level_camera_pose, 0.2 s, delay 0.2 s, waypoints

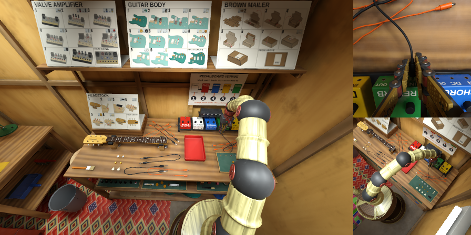R 394 831 664, 0 100 0, -100 0 1, 12. Base. Camera 901, 0 71 71, 100 0 0
R598708416500600500400500501012 B500500500

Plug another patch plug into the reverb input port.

R598708420500600501400500502000
